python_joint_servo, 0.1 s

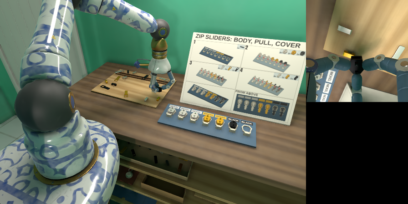R joints -34 54 -64 102 56 62 -42, 523 -78 54, 0 1 -100, 99 -15 0, 21, tips 0 -20 133, 16 9 132, -15 8 132. Torso joints 516. Base. Camera -166 -344 496, 76 33 -57, 39 -92 -2
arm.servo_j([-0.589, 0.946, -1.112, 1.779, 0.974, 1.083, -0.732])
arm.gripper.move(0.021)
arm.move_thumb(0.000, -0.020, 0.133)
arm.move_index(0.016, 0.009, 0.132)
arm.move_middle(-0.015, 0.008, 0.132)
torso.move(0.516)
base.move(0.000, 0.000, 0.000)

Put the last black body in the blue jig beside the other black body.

arm.servo_j([-0.460, 0.923, -1.078, 1.768, 0.929, 1.064, -0.977])
arm.gripper.move(0.006)
arm.move_thumb(0.000, -0.016, 0.131)
arm.move_index(0.012, 0.005, 0.130)
arm.move_middle(-0.013, 0.007, 0.131)
torso.move(0.515)
